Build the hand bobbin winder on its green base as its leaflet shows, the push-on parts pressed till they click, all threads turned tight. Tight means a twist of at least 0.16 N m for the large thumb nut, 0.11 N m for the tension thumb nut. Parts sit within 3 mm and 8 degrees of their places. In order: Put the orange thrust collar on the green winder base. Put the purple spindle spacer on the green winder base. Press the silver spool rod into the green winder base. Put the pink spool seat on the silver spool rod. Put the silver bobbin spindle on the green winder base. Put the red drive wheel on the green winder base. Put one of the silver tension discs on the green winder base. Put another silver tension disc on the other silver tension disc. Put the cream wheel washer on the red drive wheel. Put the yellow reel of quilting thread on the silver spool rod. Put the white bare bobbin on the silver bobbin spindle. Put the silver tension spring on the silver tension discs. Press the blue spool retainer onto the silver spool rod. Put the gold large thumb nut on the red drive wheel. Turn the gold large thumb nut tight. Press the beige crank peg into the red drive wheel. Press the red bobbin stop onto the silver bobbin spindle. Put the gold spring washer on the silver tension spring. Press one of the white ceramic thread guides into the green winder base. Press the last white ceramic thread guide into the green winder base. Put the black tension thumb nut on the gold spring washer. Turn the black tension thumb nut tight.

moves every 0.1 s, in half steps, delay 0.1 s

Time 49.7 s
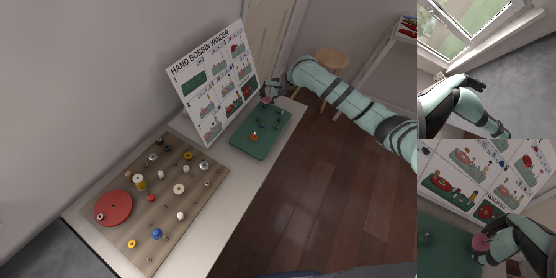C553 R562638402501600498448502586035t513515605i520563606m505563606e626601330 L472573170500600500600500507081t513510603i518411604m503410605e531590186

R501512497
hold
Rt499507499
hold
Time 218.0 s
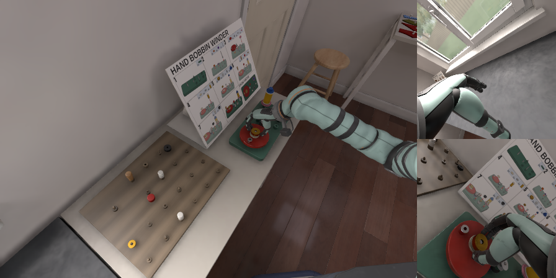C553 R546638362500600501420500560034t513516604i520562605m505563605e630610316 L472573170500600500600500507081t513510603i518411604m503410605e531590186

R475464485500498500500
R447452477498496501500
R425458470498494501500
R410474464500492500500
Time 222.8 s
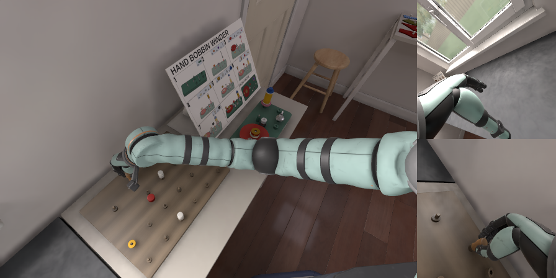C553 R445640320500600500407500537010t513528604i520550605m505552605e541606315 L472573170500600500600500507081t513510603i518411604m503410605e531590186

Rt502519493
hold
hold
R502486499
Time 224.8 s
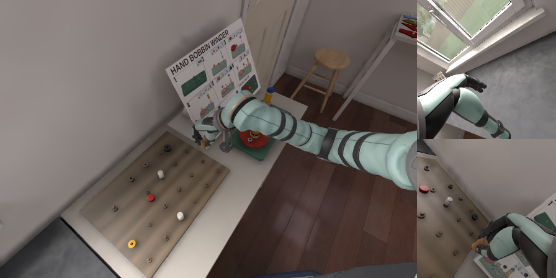C553 R503626340499600500416499554009t513528604i521549605m504551605e588614330 L472573170500600500600500507081t513510603i518411604m503410605e531590186

R596498530499512498500
R595500528499512498500
R592500527500510500500
R588500528502510499500i497489496m501490496
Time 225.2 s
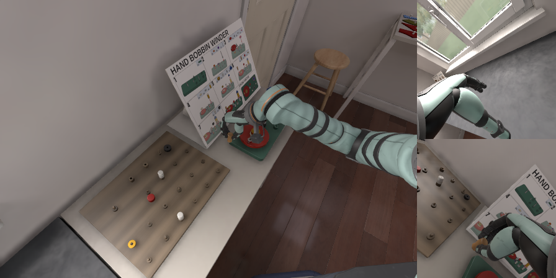C553 R524627348499600500421500561009t513528604i521549605m504551605e608612328 L472573170500600500600500507081t513510603i518411604m503410605e531590186

R581500524501510497500e564492470
R561504518499508498500
R537508511
R519506505502502499500
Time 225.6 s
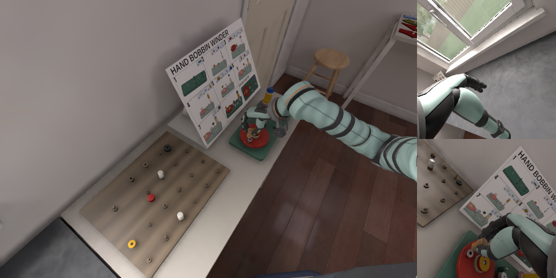C553 R539628353499600499424500566010t513528604i520549605m506552605e623611322 L472573170500600500600500507081t513510603i518411604m503410605e531590186

R507500500t503518493i498490496
hold
Rt503517494m499490496
Rm499491496
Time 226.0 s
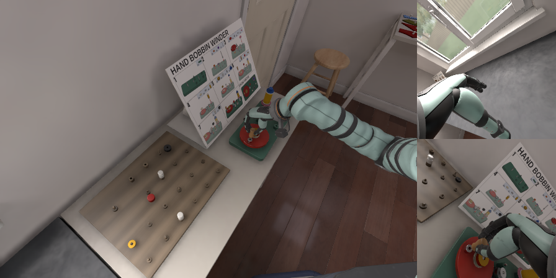C553 R540628354500600500425500566010t513528604i521549605m506552605e625610320 L472573170500600500600500507081t513510603i518411604m503410605e531590186

R502498496503500501500
R501502495506500503500t502517494
R501502495507500505500
R501502495506500503500
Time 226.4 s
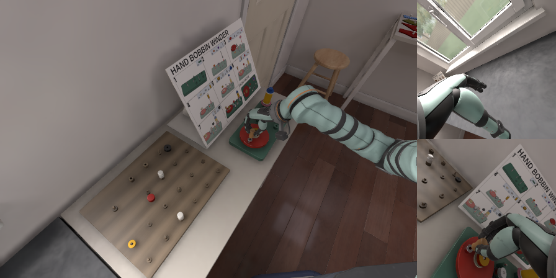C553 R540629353498600503425497566010t513528604i520549605m505551605e625611319 L472573170500600500600500507081t513510603i518411604m503410605e531590186

R502504496504500502500
R503506498
R501508497502500499500
R500508496503500498500
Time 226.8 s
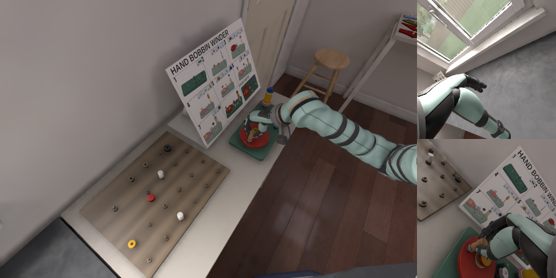C553 R540631353497600506425494566010t513528604i520549605m505551605e626613316 L472573170500600500600500507081t513510603i518411604m503410605e531590186

R501504497
hold
Rt502518493m500491496
hold
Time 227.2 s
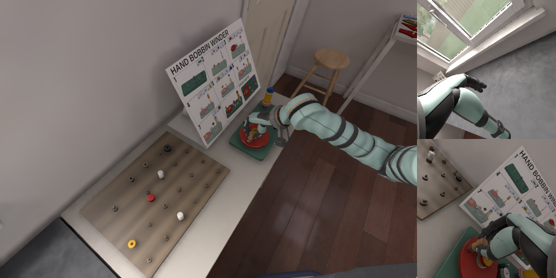C553 R540632353497600507425494566010t513528604i520549605m505551605e626614315 L472573170500600500600500507081t513510603i518411604m503410605e531590186

Rt503522491i497488495m500489495
R502504499t504528487i497485494m499486493
R502508499t504529486
R502512499i496485493m499485492
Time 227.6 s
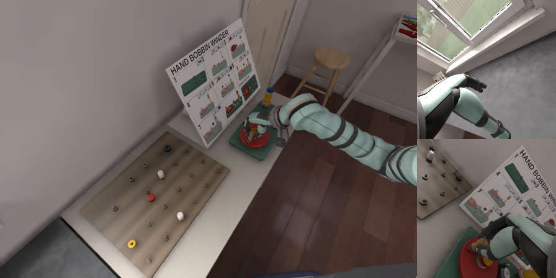C553 R540632353497600507425493566009t513528604i522548605m506551605e626614315 L472573170500600500600500507081t513510603i518411604m503410605e531590186

R502516499i495485493
R503520501m499484492
R504522502
Rt504528486i495487494m497484493
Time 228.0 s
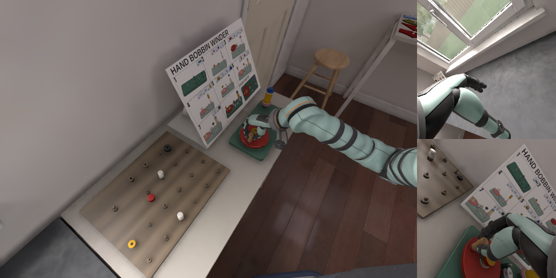C553 R540634353497600507425493566009t513529604i522547605m508552605e626614314 L472573170500600500600500507081t513510603i518411604m503410605e531590186

hold
R504504502497500499500
R505494504496500500500
R505494504
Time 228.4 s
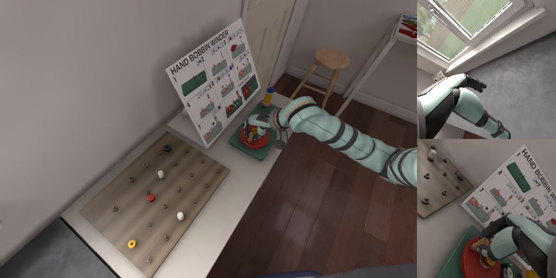C553 R540634352497600506425494566009t511529604i520548605m507553605e626614314 L472574170501600500600499507081t513510603i518411604m503410605e531590186

hold
hold
hold
hold
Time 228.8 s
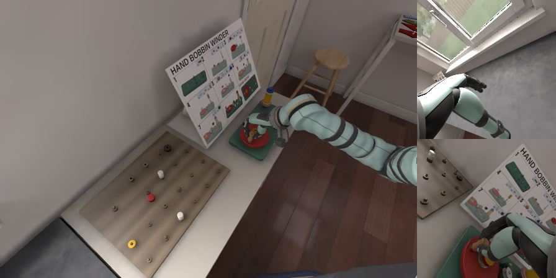C553 R540633353497600506425494566009t511529604i520548605m507553606e626614315 L472573170500600500600500507081t513510603i518411604m503410605e531590186

R502496499t504522491i498489496m498487495
Rt501508498i499496499m499496499
R502494499t500499500i500501500m501500500
R502492499t500499500m501501500
R498492497t500499500i500502500m501502500
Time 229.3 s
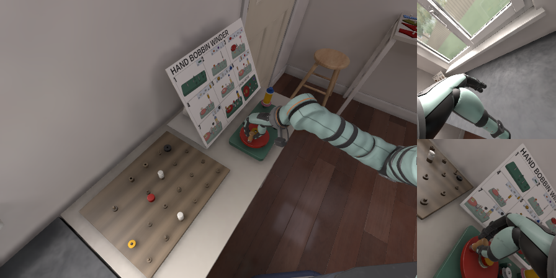C553 R540633353497600505425494566012t511527604i520549605m507554606e626613315 L472573170500600500600500507081t513510603i518411604m503410605e531590186

R490490490500494500500t500499499i500502499m500502499
R465490476500484500500t501495500i500506500m500505499
R441494462500474500500t501492500i500509500m499506499
R424498454499468498500m499504500
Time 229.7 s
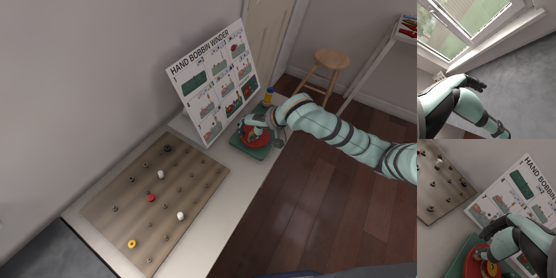C553 R534632349497600505420494559020t511524604i520554605m507558605e624613317 L472573170500600500600500507081t513510603i518411604m503410605e531590186

R414500448499464498500t501496500m499501500e432510530
R413500446497462499500i500502500e427510526
R413502446497464499500
R413504446497464499500
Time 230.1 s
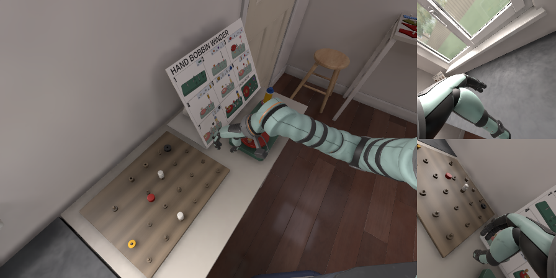C553 R515633338498600503406496535029t512519604i520560605m506560605e610615324 L472573170500600500600500507081t513510603i518411604m503410605e531590186

R412504445497464499500
R413504446498464501500
R415504445500466500500e416502503
R416504447499468498500e414502495
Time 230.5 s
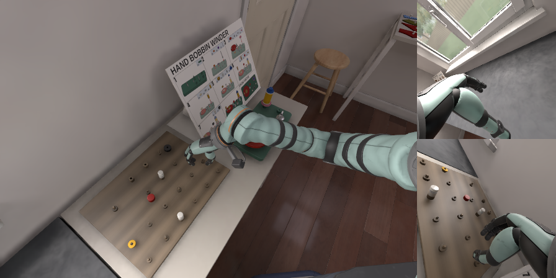C553 R496635326498600502400498509029t512518604i520560605m506560605e592615328 L472573170500600500600500507081t513510603i518411604m503410605e531590186

R419506448497468499500e414498492
R421506451498470501500e420496489
R423506452498470501500e419494484
R427506454498472501500e423492480
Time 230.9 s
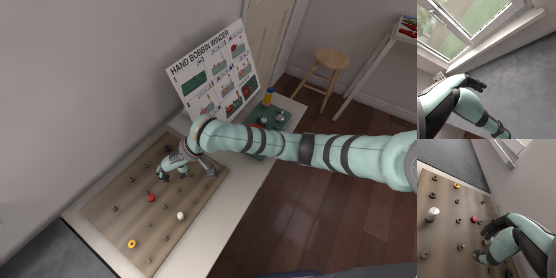C553 R478637314500600501401500485029t512518604i520560605m506560605e573615326 L472573170500600500600500507081t513510603i518411604m503410605e531590186

R433508456498476501500e429490477
R447508464498480501500e443492478
R464508474498486501500
R482504485
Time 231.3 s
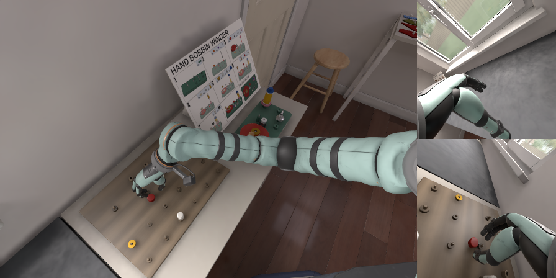C553 R464640306500600500405500468029t512518604i520560605m506560605e558613321 L472574170500600500600500507081t513510603i518411604m503410605e531590186

R497498495500498500500
hold
hold
R502512499501500502500
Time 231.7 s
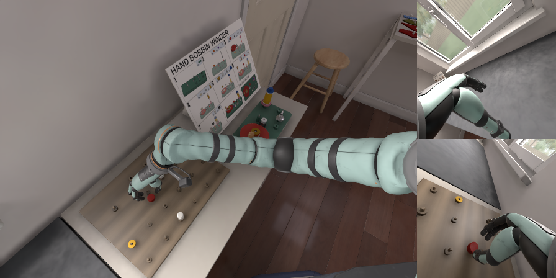C553 R463640305501600500406500466029t512518604i520560605m506560605e555612320 L472573170500600500600500507081t513510603i518411604m503410605e531590186

R502528499
R503532501
R503526501
R503514498
